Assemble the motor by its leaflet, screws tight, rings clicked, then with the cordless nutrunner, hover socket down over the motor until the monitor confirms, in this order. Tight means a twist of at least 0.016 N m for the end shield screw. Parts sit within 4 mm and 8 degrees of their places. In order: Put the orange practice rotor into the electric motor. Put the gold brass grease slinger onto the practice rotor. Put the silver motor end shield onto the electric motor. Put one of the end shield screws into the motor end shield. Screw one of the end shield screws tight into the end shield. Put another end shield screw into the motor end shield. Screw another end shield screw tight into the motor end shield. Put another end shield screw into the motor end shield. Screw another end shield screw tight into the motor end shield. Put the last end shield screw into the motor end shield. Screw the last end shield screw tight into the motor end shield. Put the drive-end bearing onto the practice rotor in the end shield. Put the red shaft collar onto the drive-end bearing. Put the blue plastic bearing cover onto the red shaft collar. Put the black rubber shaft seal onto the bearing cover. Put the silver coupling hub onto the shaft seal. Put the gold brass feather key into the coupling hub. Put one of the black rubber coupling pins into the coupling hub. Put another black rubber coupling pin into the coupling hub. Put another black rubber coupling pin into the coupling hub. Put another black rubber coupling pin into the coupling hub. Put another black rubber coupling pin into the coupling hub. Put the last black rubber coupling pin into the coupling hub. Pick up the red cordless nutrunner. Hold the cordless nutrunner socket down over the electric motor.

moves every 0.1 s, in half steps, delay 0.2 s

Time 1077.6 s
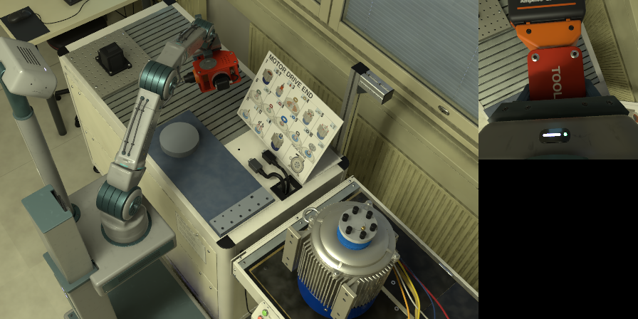C553 R480888658504592540594484528076e448814556

hold
hold
hold
hold
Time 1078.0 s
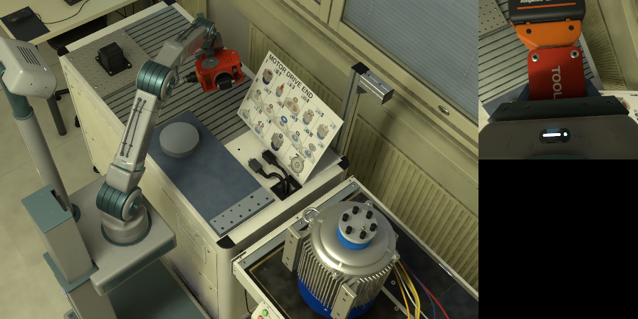C553 R482885655506591540595482527076e447810552

R500484494498500501500
R502482491
R513470480499502496500
R526456466500506494500
R543438451501508489500
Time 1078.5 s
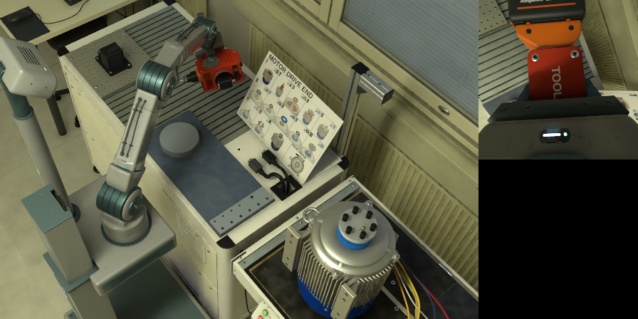C553 R483884655506592539594482527076e447811552

R554428445501508487500
R560422439500508485500
R563418434500508484500
R565414431500508484500
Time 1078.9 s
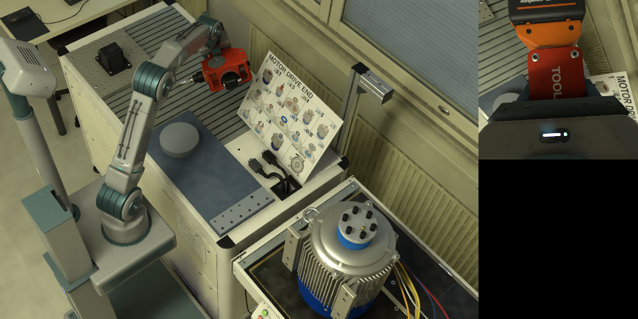C553 R492874646516591539594474522076e446805546

R566412429502510483500
R569412430501510481500
R568412428499510482500
R568410428499510482500
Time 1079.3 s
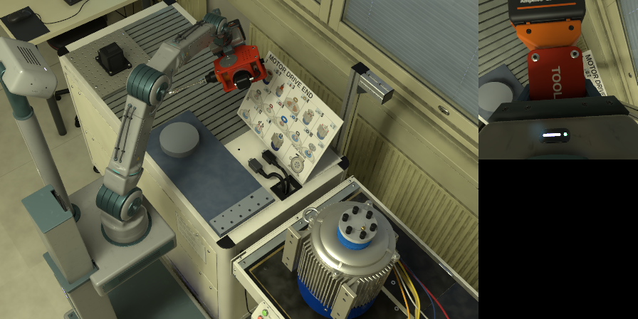C553 R506860633529587539591462516076e444799537

R568412428501510481500
R566412429501508481500
R566412429499508482500
R566414429499510482500
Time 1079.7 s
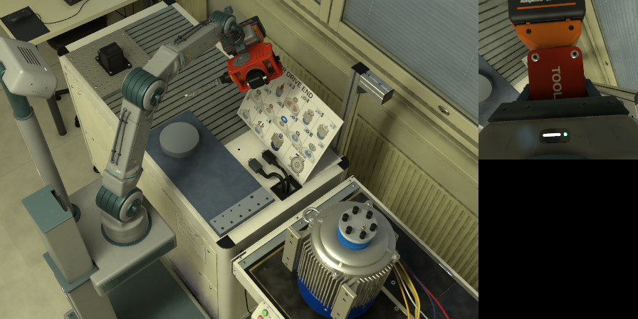C553 R521844619544582536586450510076e442795529

R566416427499510482500
R563414426501508481500
R562414422501508479500
R562416420499510480500
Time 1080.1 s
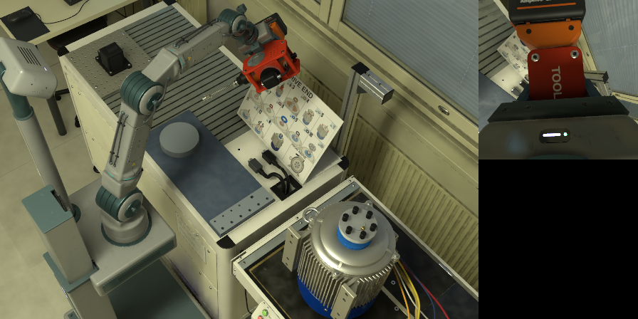C553 R536829605556576533580440505076e442793524

R560420420499510480500
R559420418499508480500
R558422414499508480500
R555422411499508480500
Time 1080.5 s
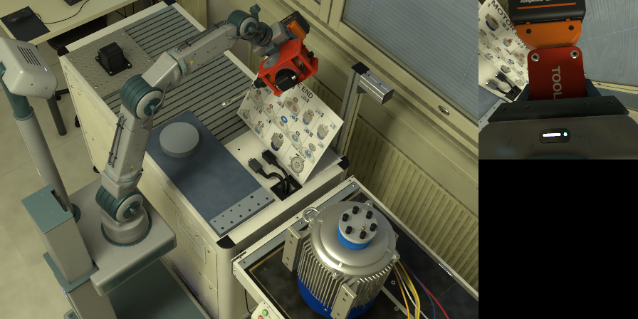C553 R550815589568568529570429501076e443792519

R555426411499510480500
R553428410498510478500
R550430406498508478500
R549432402498506478500
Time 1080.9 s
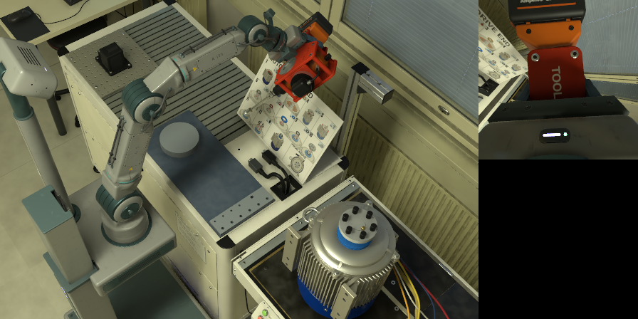C553 R563802572578558524560420498076e444791515

R546432399498508478500
R545436397496510478500
R541440398496508478500
R539444397497508480500
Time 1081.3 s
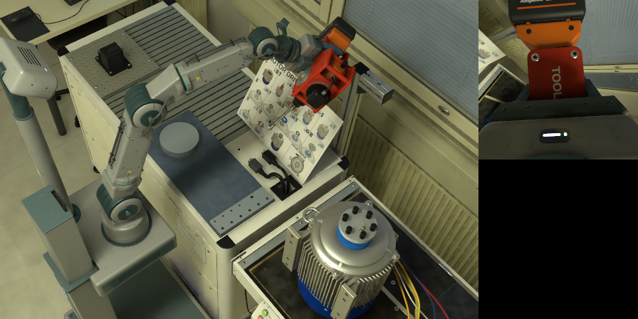C553 R574790552587545520547412496076e445791510

R537446391499508480500
R533450390496508478500
R531454389496508478500
R530456387496508478500
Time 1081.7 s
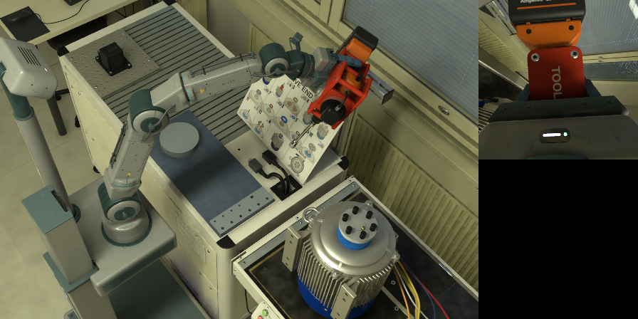C553 R584781531593533515534406496076e448791505

R531454389496508478500
R530456387494508479500
R529454389496508478500
R529456389496506478500
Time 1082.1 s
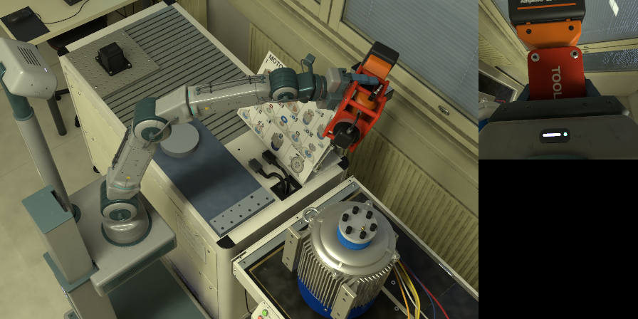C553 R592774508598519510520402497076e451791499

R529456391497506480500
R522464410496506485500
R514468434498506486500
R505474464497504488500
